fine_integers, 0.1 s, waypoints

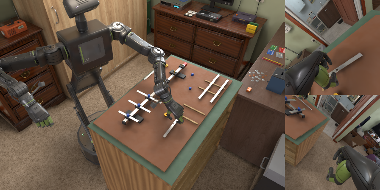R 351 -420 1013, 0 0 -100, 97 26 0, 15, tips 18 26 107, 17 68 107, 6 43 74, -10 40 66, -21 39 60. L 677 177 901, -1 4 -100, -96 -29 0, 15, tips 17 -26 106, 17 -68 108, 6 -44 74, -10 -40 66, -21 -39 59. Base. Camera 1248 -443 1926, -59 41 -70, 60 80 -3
35063,-42002,101321,-19131,-24869,38,1492,1758,2573,10663,1742,6798,10748,620,4331,7401,-965,4031,6566,-2121,3893,5952,67713,17744,90095,-25030,18514,589,1544,1707,-2554,10643,1741,-6821,10754,602,-4373,7426,-986,-4008,6616,-2132,-3913,5940,0,0,0

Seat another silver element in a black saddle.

35050,-41969,101332,-19034,-24928,18,1523,1749,2544,10722,1740,6800,10743,622,4339,7368,-973,3999,6495,-2069,3941,5965,67719,17674,88367,-24997,18465,694,1087,1738,-2697,10637,1764,-6210,10754,603,-4375,7438,-975,-4025,6575,-2093,-3905,5856,4,-17,-10
